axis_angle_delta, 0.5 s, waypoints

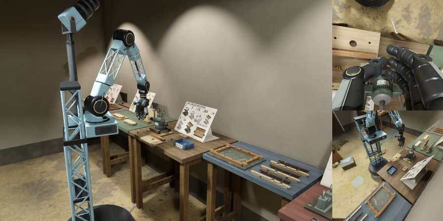R 472 300 1029, -4 9 -100, -34 94 10, 0, tips 0 -11 175, 30 6 178, 0 9 178, -30 5 178. Base. Camera -126 -1633 1564, 38 89 -23, 92 -39 -1

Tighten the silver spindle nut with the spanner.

position: 0.0 0.0 0.0; thumb: 0.0 0.1 -0.1; index: 0.0 0.0 0.0; middle: 0.0 -0.3 -0.1; ring: 0.0 0.0 0.0
base: -0.2 0.0 0.0
